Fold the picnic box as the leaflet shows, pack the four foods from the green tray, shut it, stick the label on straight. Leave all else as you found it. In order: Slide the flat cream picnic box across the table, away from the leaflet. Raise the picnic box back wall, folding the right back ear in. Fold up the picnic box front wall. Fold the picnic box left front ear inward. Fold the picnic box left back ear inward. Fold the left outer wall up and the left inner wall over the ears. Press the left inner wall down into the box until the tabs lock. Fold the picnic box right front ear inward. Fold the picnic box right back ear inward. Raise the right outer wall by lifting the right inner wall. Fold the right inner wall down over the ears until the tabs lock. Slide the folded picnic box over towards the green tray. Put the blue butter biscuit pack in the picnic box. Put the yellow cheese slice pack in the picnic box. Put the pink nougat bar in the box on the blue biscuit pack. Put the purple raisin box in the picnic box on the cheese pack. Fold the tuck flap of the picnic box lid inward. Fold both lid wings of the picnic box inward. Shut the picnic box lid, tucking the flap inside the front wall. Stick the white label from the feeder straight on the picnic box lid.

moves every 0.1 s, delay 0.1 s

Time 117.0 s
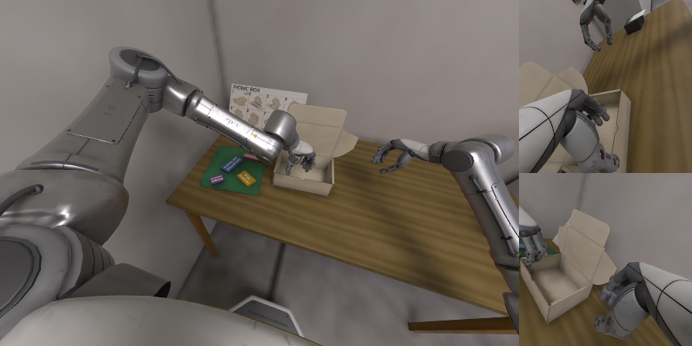C547 R606610361472595513484482597026t515529634i525571636m506572636r489573631e631605251 L535621366492600504408494461060t512487634i525411635m506411635r488411631e431539353 E517547

Le490558496
L500500499e497556494
Le501556491
Le504560487
Le509561483
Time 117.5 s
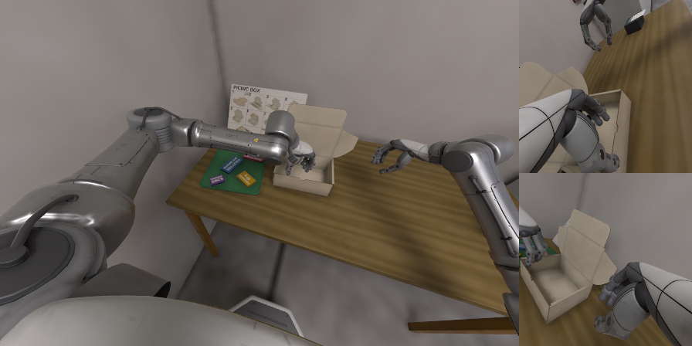C547 R606610361472595513484482597026t515529634i525571636m506572636r489573631e631605251 L535621366492600504408495461060t512487634i525411635m506411635r488411631e427569350 E517547

Le515559480
Le521557477
Le527555474
Le533551471
Le538546469
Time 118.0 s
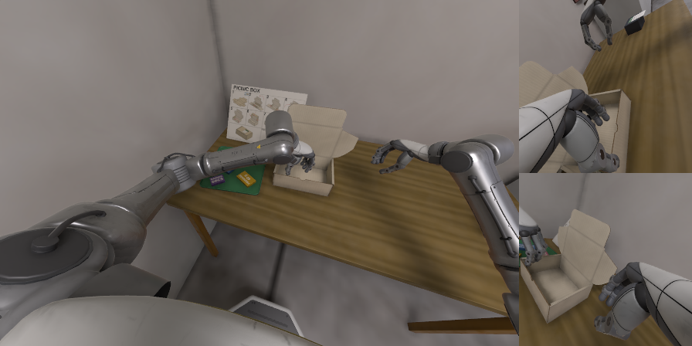C547 R606610361472595513484482597026t515529634i525571636m506572636r489573631e631605251 L535621366493600504408495461060t512487634i525411635m506411635r488411631e435601338 E517547

L501498498e543540467
Le546534466
Le533520477
L501499499
L500498500
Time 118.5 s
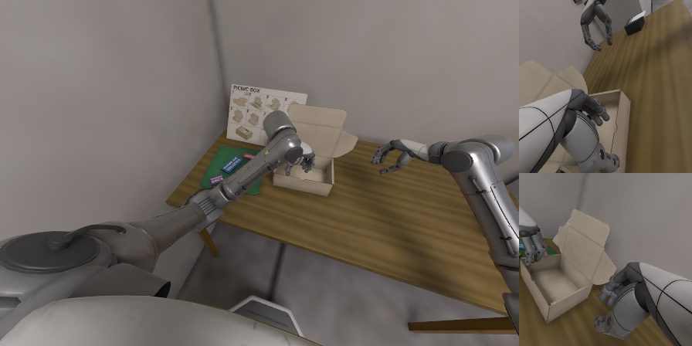C547 R606610361472595513484482597026t515529634i525571636m506572636r489573631e631605252 L534622366493600503408495461060t512487634i525411635m506411635r488411631e454622322 E517547

hold
hold
L494500503500503500500t500502500i500498500m500498500r500498500
L486503508500506500500t499506500i500494500m500494500r500494500
L474508516501510499500r500494500
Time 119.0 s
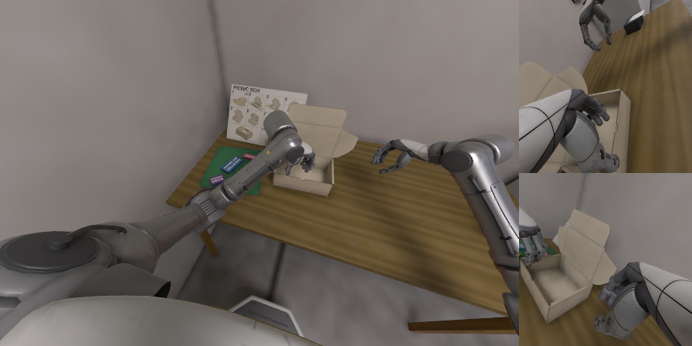C547 R605610361472595513484482597026t515529634i525571636m506572636r489573631e631605252 L534622367492600504407494463061t512487634i525411635m506411635r488410631e454621322 E517547

L465511523501515498500
L459513527501518498500e466495506
L457513528501518499500e468492506
L457513528501518499500e470489508
L456514528500518499500e472486510
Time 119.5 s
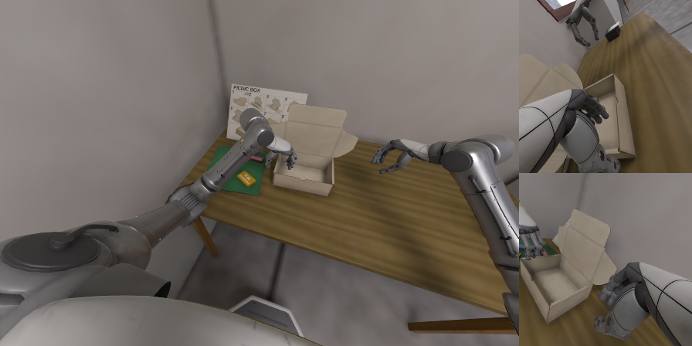C547 R606610361472595513484482597026t515529634i525571636m506572636r489573631e631605252 L516628379496600508401497490071t511493634i525406635m506405635r488404631e437619325 E517547

L456514529500518499500e477484511
L457513529501518499500
L456512528501519499500
L455512526501519499500
L454509525501518499500
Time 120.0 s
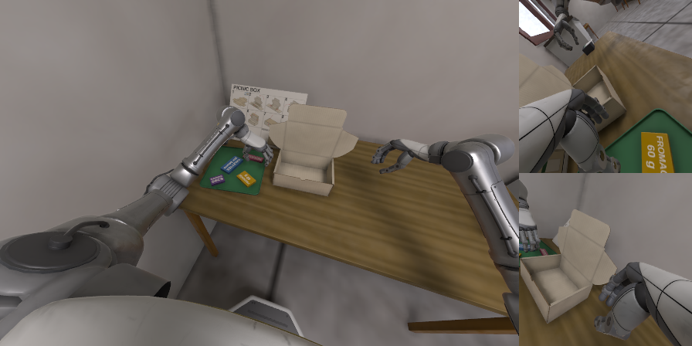C547 R606610361472595513484482597026t515529634i525571636m506572636r489573631e631605251 L493636395501600509403499525071t511493634i525406635m506405635r488404631e424610330 E517547

L453508523501518499500
L453506521502518499500
L456505517502516499500
L467502512501512500500
L479501507501508501500
